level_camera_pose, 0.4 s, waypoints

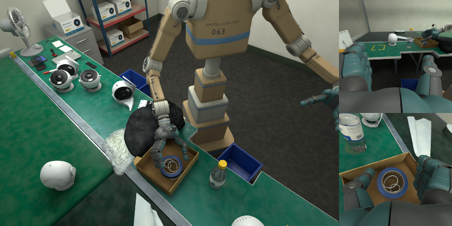R -19 869 451, 19 55 -82, -90 -23 -36, 122, tips 0 -76 180, 43 72 183, 14 72 183, -14 72 183, -43 72 183. L 748 748 632, -73 7 -68, -69 -1 73, 156, tips 0 97 180, 43 -93 183, 14 -93 183, -14 -93 183, -43 -93 183. Camera 966, -3 75 66, 100 4 0
R495717363519555418410477464122t500500500i500500500m500500500r500500500l500500500 L687687408427507432431499573156t500500500i500500500m500500500r500500500l500500500

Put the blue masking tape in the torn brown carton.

R500697369522552417410477462122
